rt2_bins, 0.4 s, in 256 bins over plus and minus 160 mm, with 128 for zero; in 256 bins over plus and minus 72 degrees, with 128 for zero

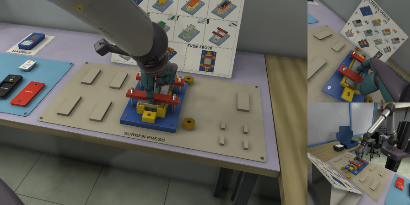R 536 81 64, 1 1 -100, 87 49 2, 18, tips 14 31 124, 23 65 125, 6 65 125, -10 43 56, -22 41 51. Camera 105 -317 503, 58 53 -62, 68 -73 2

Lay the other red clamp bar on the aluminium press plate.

0 128 128 128 128 128 128 194 126 111 133 129 139 130 128 138 131 128 128 128 128 128 128
